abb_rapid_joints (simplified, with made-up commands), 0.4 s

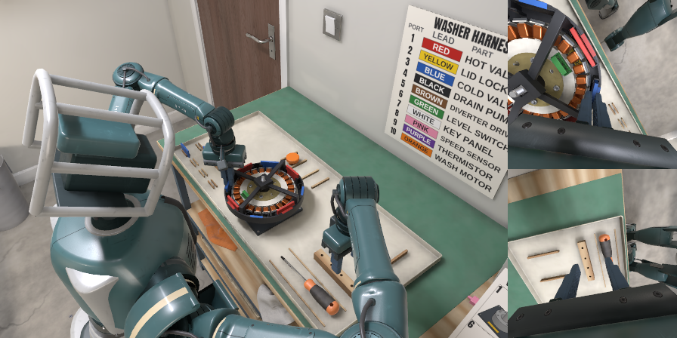R joints 128 53 -116 112 -67 86 -37, 407 -233 157, 0 1 -100, -100 -1 0, 46. L joints 119 52 -112 126 -75 81 -65, 355 191 101, 0 0 -100, -71 70 0, 5. Torso joints 334. Base. Camera 19 -561 878, 36 65 -67, 83 -55 -7
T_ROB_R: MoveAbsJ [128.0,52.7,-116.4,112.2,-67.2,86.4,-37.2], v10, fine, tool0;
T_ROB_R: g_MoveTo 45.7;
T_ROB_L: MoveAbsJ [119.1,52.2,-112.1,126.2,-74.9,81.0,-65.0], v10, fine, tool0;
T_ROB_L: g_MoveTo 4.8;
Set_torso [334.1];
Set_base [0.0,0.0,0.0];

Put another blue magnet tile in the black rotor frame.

T_ROB_L: MoveAbsJ [118.5,52.2,-112.4,126.3,-75.7,80.5,-64.8], v20, fine, tool0;
T_ROB_L: g_MoveTo 0.0;
Set_base [0.1,-0.1,0.0];
